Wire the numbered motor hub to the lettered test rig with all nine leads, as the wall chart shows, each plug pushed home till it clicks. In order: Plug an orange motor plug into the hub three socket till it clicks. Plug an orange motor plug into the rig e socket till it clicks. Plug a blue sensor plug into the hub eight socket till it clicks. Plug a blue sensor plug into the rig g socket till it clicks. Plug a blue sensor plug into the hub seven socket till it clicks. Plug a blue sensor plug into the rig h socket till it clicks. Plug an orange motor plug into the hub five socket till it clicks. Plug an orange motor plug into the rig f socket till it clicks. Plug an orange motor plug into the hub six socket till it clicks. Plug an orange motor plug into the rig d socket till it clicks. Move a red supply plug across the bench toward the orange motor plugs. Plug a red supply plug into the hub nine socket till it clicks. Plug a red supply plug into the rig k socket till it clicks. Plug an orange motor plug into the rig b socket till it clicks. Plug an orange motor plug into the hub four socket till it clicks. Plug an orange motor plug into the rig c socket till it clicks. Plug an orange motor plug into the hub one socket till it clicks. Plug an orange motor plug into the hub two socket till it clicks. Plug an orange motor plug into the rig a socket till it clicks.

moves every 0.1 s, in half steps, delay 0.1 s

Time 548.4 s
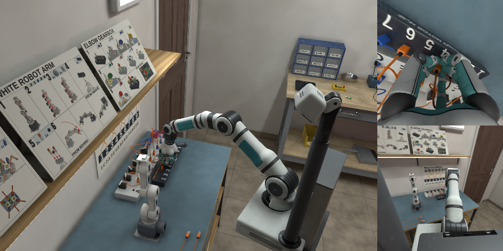C532 R484810631491600503441497420012t500486644i510496644m506509644r495516646l486491646e558700570

R503502499498492499500
hold
R503502499
hold
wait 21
R502498501
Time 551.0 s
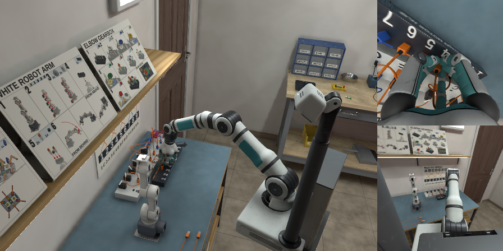C532 R484810631492600502443497418012t500486644i510496644m506509644r495516646l486491646e558700571

hold
hold
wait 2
R503500499i499501499m499499499r501493497l505505497
Rt500498501i503500501m502502501r499496499l501504499
R503500497t500495502i508498502m505506502r496500500l496502500
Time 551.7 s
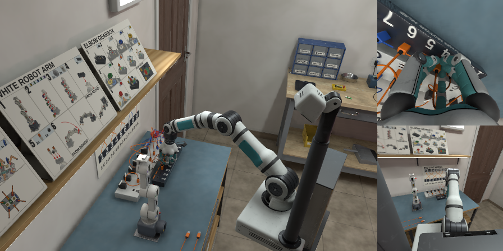C532 R484810631492600502443497418012t500486644i511496644m507509644r495516646l486491646e558700571

R505500498t500494502i509498503m505507503r495501501l495502501
R505500498t500495502m504507502r494502501l494502501
R507500498t500495500i506498501m504506501r493502500l493502500
R507500498t500497500m502503500r493501500l494503500
R507500498t500495500i505498500m503504500r492503500l492502500
